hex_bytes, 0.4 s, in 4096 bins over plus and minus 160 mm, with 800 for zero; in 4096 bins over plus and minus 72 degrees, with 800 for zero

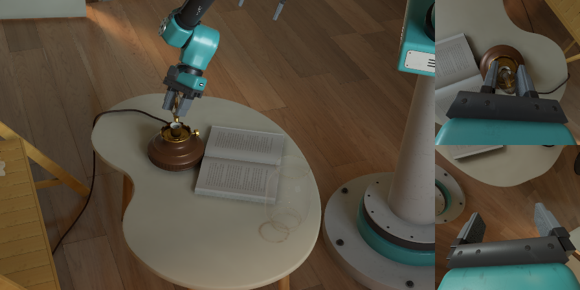R 150 960 1836, -31 93 -21, -94 -26 22, 94. L -72 1110 1549, -34 84 -43, -80 -1 61, 33. Camera 1265, 2 62 78, 100 -4 0

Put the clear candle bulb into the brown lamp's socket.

8008008008008008000007FD80081D800800800AC9
